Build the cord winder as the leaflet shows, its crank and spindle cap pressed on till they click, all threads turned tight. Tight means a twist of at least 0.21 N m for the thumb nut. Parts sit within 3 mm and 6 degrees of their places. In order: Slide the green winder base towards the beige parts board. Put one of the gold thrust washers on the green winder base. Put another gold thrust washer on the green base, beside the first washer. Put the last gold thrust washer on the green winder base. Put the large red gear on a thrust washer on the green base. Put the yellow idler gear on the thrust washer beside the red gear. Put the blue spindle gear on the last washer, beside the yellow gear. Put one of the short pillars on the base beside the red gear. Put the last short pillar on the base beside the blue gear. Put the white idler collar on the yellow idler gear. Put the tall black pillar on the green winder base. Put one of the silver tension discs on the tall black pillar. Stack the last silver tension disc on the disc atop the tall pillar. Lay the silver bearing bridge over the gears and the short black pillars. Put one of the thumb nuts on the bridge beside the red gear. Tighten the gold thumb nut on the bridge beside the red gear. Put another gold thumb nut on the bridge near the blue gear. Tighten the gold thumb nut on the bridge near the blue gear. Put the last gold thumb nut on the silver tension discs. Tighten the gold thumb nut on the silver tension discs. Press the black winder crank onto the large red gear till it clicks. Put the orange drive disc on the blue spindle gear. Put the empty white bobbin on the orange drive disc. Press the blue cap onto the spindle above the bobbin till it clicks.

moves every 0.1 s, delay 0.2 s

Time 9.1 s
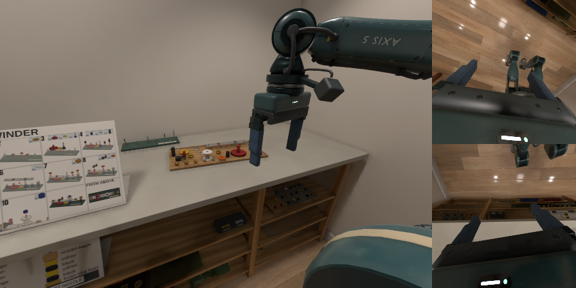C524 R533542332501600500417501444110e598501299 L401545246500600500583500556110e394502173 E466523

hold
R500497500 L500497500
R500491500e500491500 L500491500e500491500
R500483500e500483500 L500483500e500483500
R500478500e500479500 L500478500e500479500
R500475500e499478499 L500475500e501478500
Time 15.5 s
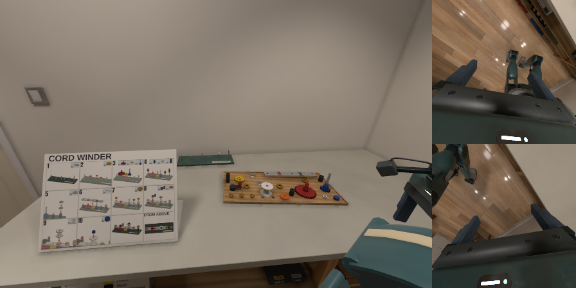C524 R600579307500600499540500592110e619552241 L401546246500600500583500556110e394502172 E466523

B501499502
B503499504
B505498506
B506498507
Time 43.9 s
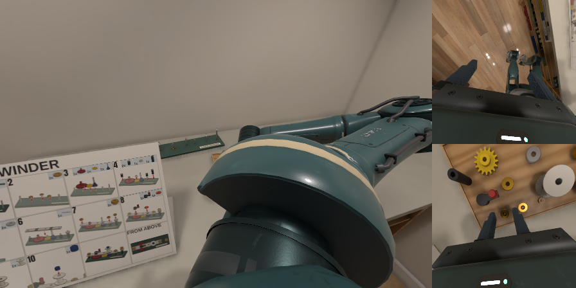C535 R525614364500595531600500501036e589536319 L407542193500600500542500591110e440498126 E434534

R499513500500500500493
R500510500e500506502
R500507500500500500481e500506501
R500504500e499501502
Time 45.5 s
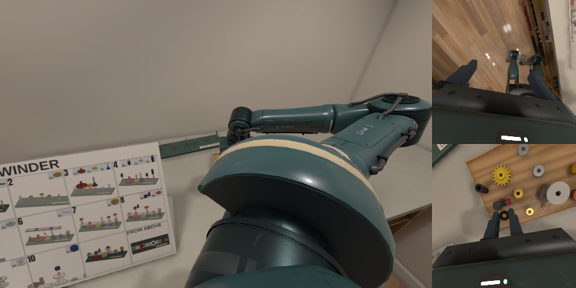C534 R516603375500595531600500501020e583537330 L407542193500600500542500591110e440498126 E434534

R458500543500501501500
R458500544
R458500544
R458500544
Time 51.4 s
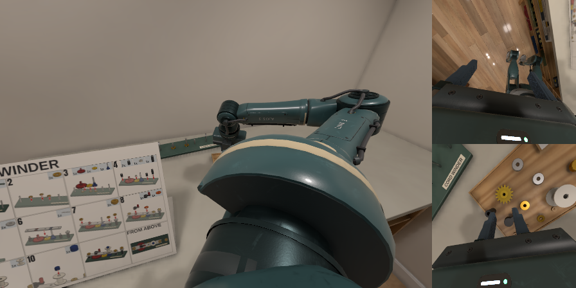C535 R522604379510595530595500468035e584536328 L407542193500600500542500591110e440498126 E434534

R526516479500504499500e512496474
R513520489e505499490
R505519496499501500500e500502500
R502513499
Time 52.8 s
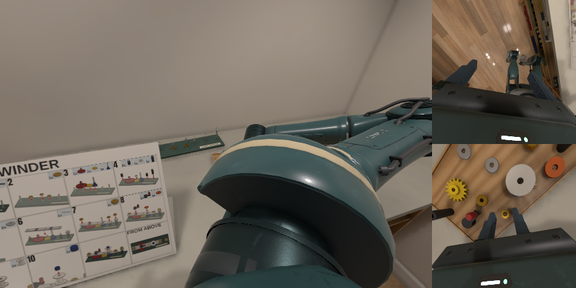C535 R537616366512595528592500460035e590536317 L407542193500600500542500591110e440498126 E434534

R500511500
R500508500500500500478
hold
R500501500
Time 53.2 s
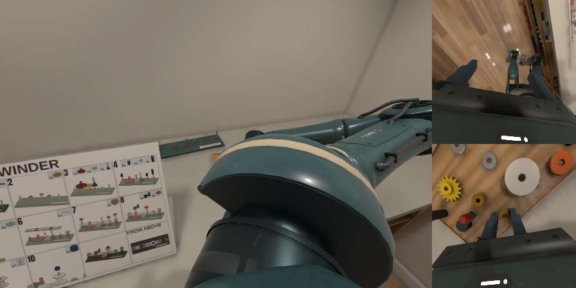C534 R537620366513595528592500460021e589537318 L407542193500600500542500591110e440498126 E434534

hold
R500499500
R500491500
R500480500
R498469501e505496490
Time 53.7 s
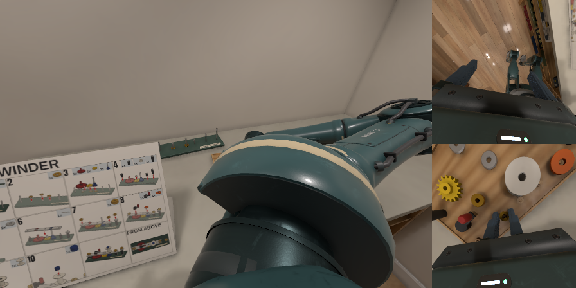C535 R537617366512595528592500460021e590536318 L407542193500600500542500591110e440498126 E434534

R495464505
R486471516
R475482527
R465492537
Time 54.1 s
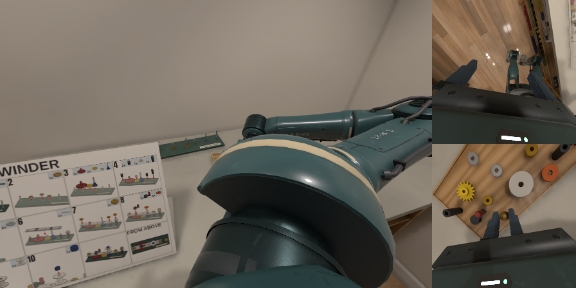C534 R534605369512595528592500460021e589535318 L407542193500600501542500591110e440498127 E434534

R459499542e465511551
R456502545e462513548
R457501545501500501500e459511542
R457501545e457511537
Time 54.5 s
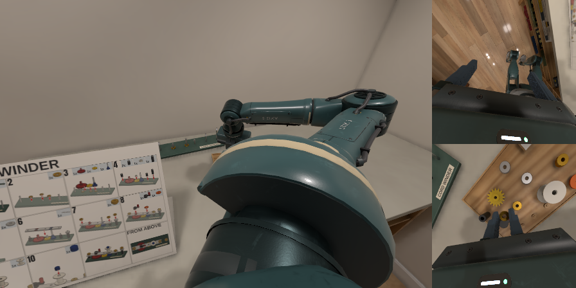C535 R517603387513595528592499460021e575539339 L407542193500600500542500591110e440498126 E434534

R457501545500500501500
R456502545
R457502545
R458502546
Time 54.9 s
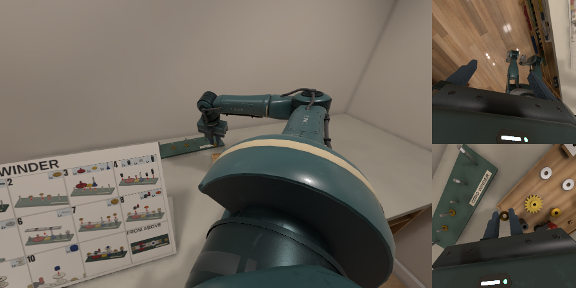C535 R498604408512595527592500460021e554543355 L407542193500600500542500591110e440498126 E434534

R459503544501500500500
R465506537
R475510528
R487512516
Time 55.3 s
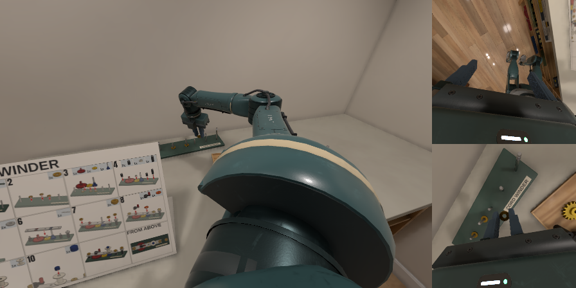C535 R481605427513595527591499460021e529547362 L407542193500600500542500591110e440498126 E434534

R495512507
R500509503
R501507501500500500500
hold
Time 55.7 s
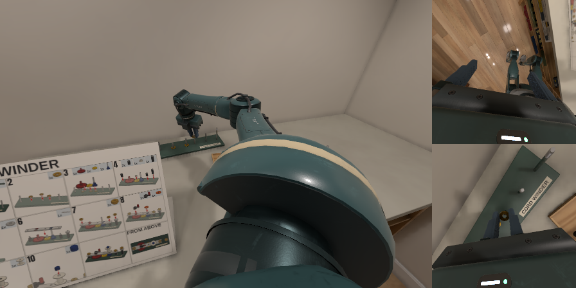C535 R477610431513595529592500460021e522549362 L407542193500600500542500591110e440498126 E434534

hold
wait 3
R500501500
R500502500
R500503500
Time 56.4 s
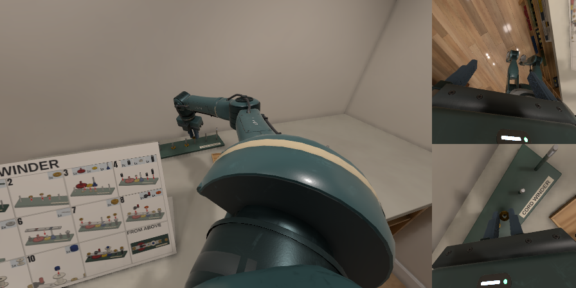C535 R478611431513595528592500460021e522549362 L407542193500600500542500591110e440498126 E434534

R500504500
R500504500
R500504500
R501505500
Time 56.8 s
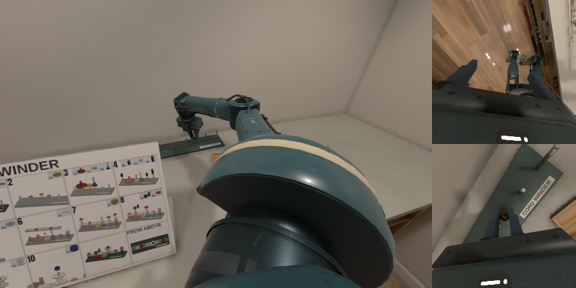C535 R477612431513595529592500460021e521550362 L407542193500600500542500591110e440498126 E434534

R501505500
R500506500
R500509500
R500511500
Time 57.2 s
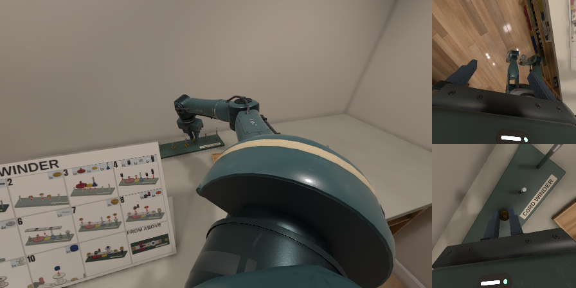C535 R478614431513595529592500460021e521551362 L407542193500600500542500591110e440498126 E434534

R500511500
R500508500
R500505500
hold
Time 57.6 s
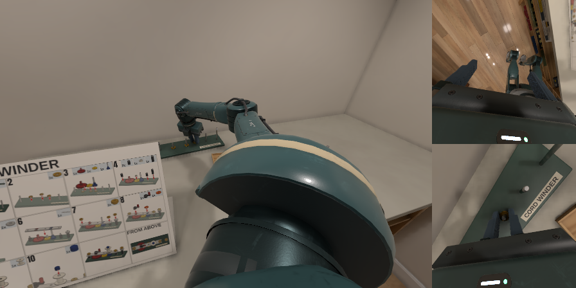C535 R478619431513595529592500460021e520552362 L407542193500600500542500591110e440498126 E434534

hold
hold
R500501500500500500510
R500501500500500500509
hold
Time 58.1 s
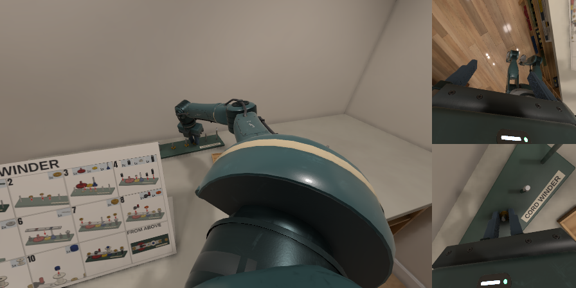C534 R478619432513595529592500460021e520552362 L407542193500600500542500591110e440498126 E434534

hold
R501496500
R501485500
R501472500
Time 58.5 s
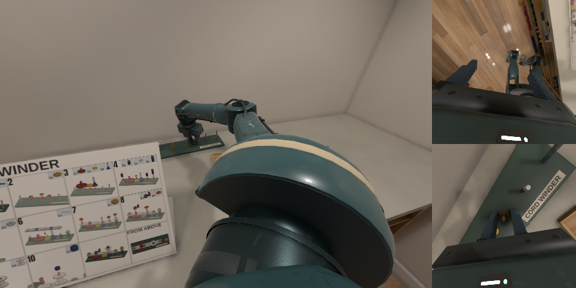C534 R478619431513595529592500460030e520552362 L407542193500600500542500591110e440498126 E434534

R502462499
R511463497500503500506
R525472492500506500500
R540483486500510500500
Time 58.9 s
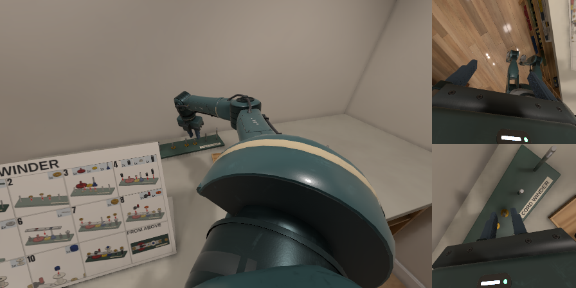C535 R479606431513595529591500459030e525547362 L407542193500600500542500591110e440498126 E434534

R552493482500513500500
R558500479500514500500
R561502477500515500500
R561502477499515500500e548493479
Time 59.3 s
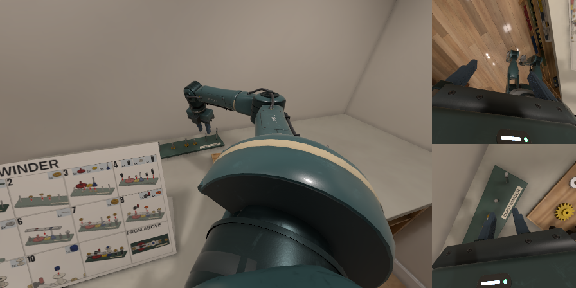C535 R498600424517595527583500445036e546544358 L407542193500600500542500591110e440498126 E434534

R560502478499515500500e544495477
R560502477499515499500e542496473
R560502477499515499500
R561502477500515500500
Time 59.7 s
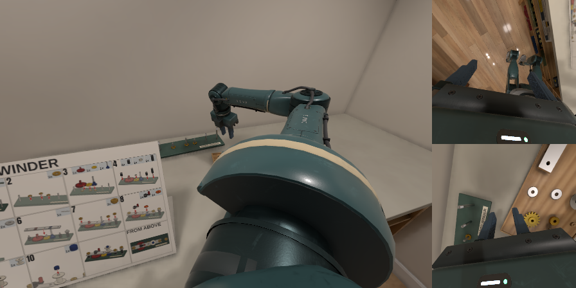C535 R524601413522595522569501427036e566541347 L407542193500600500542500591110e440498126 E434534

R560501478500515500500
R561501478500515500500e529497467
R560501477499515500500e526497466
R559501477499515500500e522496467
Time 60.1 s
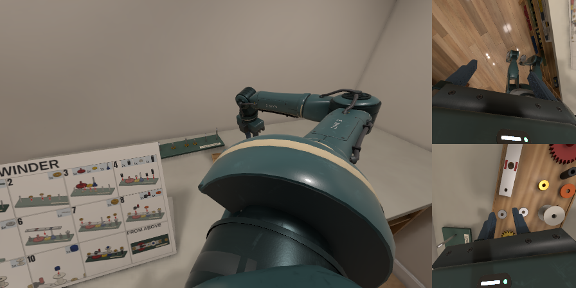C535 R551602402527595516550501413036e581539332 L407542193500600500542500591110e440498126 E434534

R560501477500515499500e520498466
R559501478500515499500e517498467
R557502479500514500500e513497471
R549504481500512500500e510501476
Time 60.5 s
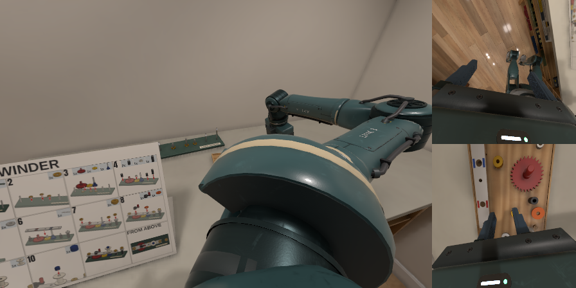C535 R577603391530595509529500404036e590537317 L407542193500600500542500591110e440498126 E434534

R535506486500509500500
R521508492499505500500
R509508497499502499500
R501505500
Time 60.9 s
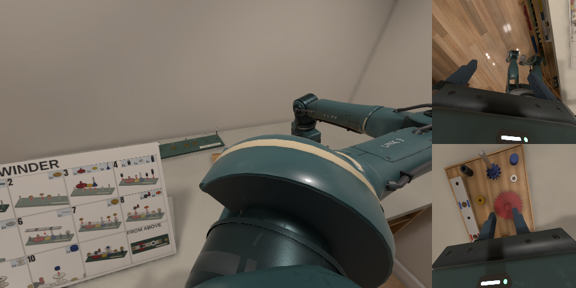C534 R596605383530595504513500401036e593538310 L407542193500600500542500591110e440498126 E434534

hold
hold
R500500500
hold
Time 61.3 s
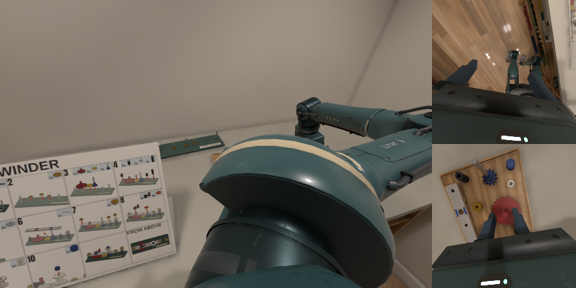C535 R597607383531595503512500401036e593538310 L407542193500600500542500591110e440498126 E434534

hold
R500507500
R500514500
R500520500
R500524500501500500493e500512502
R500520500
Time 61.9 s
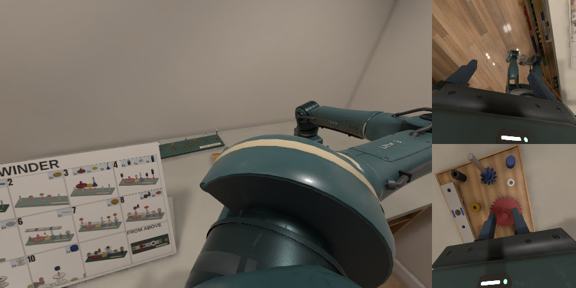C535 R597612383531595503512499401036e593540311 L407542193500600500542500591110e440498126 E434534

R500512500500500500475
R500506500
hold
hold
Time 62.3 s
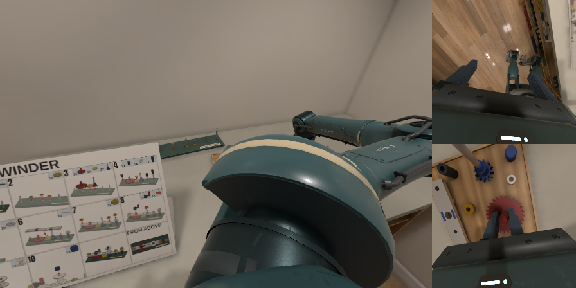C534 R597618383531595504512500401021e593543312 L407542193500600501542499591110e440498127 E434534

R500500500
R500492499
R499480499
R496468500
R491463502500498500500e500488498
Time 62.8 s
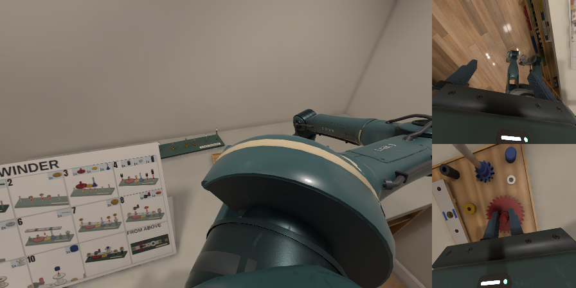C535 R597614382531595504512500401021e593541310 L407542193500600500542500591110e440498126 E434534

R476470506500495500500
R460482510499492500500
R448492513499489500500e491497522
R440498515500487500500e488501527
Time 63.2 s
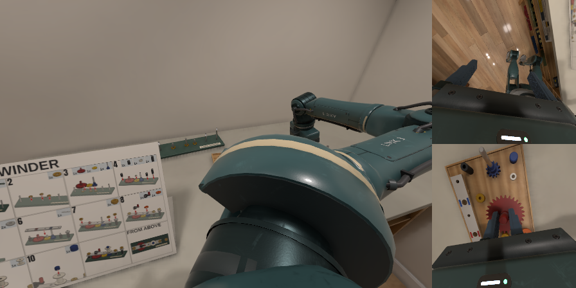C534 R587601385531595506519500402021e592536313 L407542193500600500542500591110e440498127 E434534

R437499516500487500500e485504531
R436499516500487501500e481504534
R437500516500487501500e478503534
R437500515500487500500e474506536
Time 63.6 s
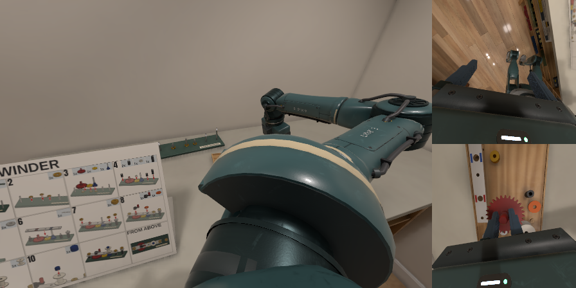C535 R560600393529595512538500407021e585537326 L407542193500600500542500591110e440498126 E434534

R436499516500487500500e470507536
R436500516500487501500e466505535
R438500515500487500500e464506532
R437499515500487500500e461507530
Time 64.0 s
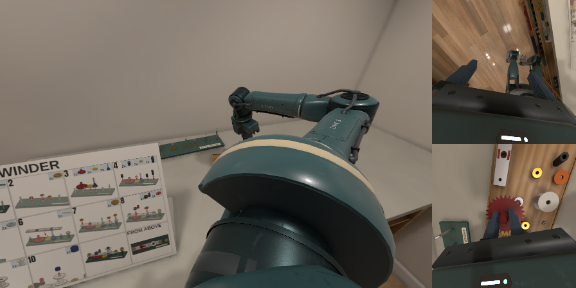C535 R531600401526595517556500417021e572539342 L407542193500600500542500591110e440498126 E434534

R436499516500487501500
R437499516501487501500
R437499515501487500500
R437499515500487500500
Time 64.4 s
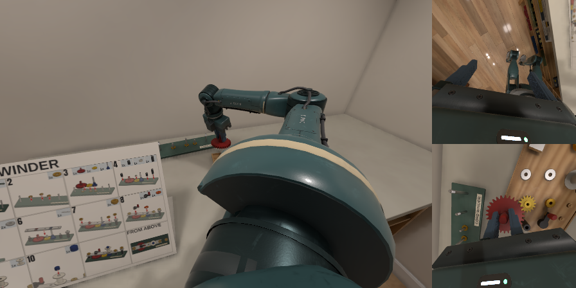C535 R500600409521595523573500432021e553543355 L407542193500600500542500591110e440498126 E434534

R437499515500487501500
R436499515500487501500e445504510
R437500515501487500500e440502506
R441501515501488500500e442502500
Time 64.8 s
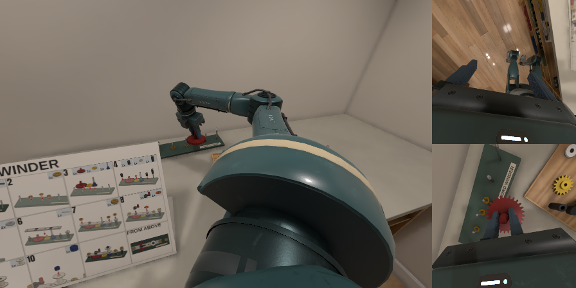C535 R471599417516595525585499448021e528546362 L407542193500600500542500591110e440498126 E434534

R451507512501490501500
R465511509501492501500
R482514506
R494514503
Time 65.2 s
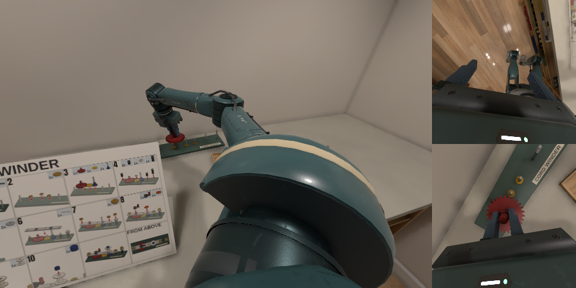C535 R452603422512595528592500460021e506548361 L407542193500600500542500591110e440498126 E434534

R500512501500500500500
R501508500
hold
hold
